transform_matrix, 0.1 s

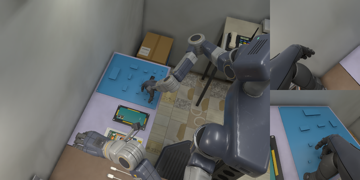R 446 -73 869, 10 26 -96, 81 -58 -8, 48, tips 16 3 125, 15 90 125, 7 44 74, -10 40 66, -21 39 60. L 452 390 1157, 26 0 -97, -97 0 -26, 96, tips 15 12 123, 21 -106 124, 4 -106 125, -12 -107 122, -28 -104 102. Base. Camera 195 613 2029, 23 -50 -84, -88 -48 4
right matrix: 0.579 0.810 0.095 0.446 0.770 -0.582 0.262 -0.073 0.268 -0.078 -0.960 0.869; gripper: 0.048; thumb: 0.016 0.003 0.125; index: 0.015 0.090 0.125; middle: 0.007 0.044 0.074; ring: -0.010 0.040 0.066; little: -0.021 0.039 0.060
left matrix: -0.002 -0.966 0.257 0.452 -1.000 0.002 0.000 0.390 0.000 -0.257 -0.966 1.157; gripper: 0.096; thumb: 0.015 0.012 0.123; index: 0.021 -0.106 0.124; middle: 0.004 -0.106 0.125; ring: -0.012 -0.107 0.122; little: -0.028 -0.104 0.102
base: 0.000 0.000 0.000

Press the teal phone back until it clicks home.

right matrix: 0.284 0.958 -0.032 0.434 0.919 -0.263 0.295 -0.014 0.274 -0.113 -0.955 0.869; gripper: 0.049; thumb: 0.015 0.003 0.125; middle: 0.007 0.044 0.075; ring: -0.010 0.040 0.067; little: -0.021 0.038 0.060
left matrix: -0.002 -0.966 0.257 0.453 -1.000 0.002 0.000 0.389 0.000 -0.257 -0.966 1.157
